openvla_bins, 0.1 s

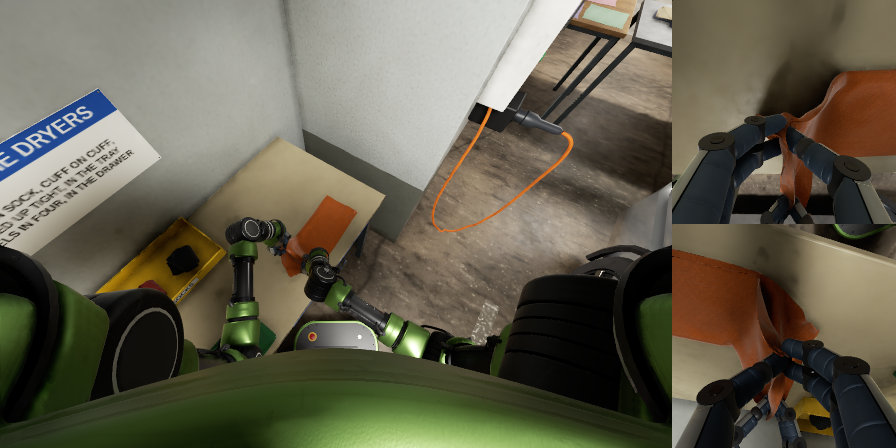R -104 141 883, -37 20 91, -29 91 -31, 0, tips 0 -5 145, 12 7 147, -12 6 147. L -199 88 907, 8 50 86, 65 -68 34, 0, tips 0 5 145, 12 -6 147, -12 -6 145. Base. Head 0 63. Camera 1784, 0 -45 -89

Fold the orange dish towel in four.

128 127 128 128 128 128 0 128 128 128 128 128 128 128 128 128 128 127 128 128 128 128 0 128 128 128 128 128 128 128 128 128 128 128 128 128 128
